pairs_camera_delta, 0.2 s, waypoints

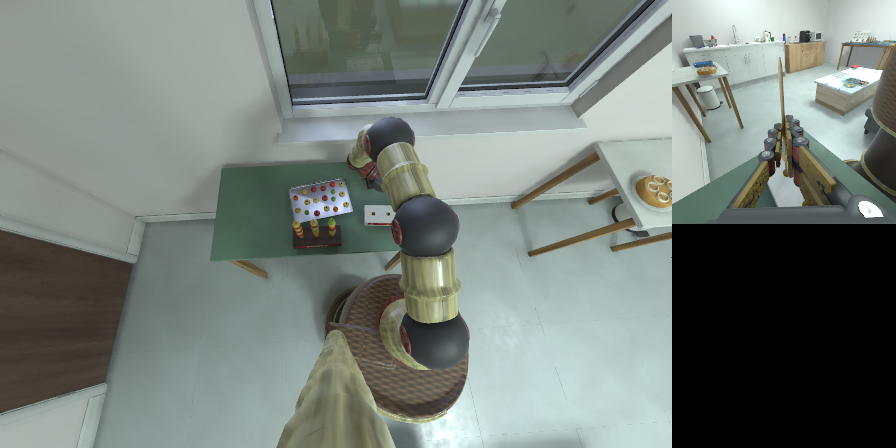R 308 -100 1005, 81 57 15, -51 81 -30, 4. Base. Camera 1083, 0 -36 -93

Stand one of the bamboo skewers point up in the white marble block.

position x=+0 y=+3 z=+5 rotation rx=+0.0 ry=-0.1 rz=+0.0 grip=-4
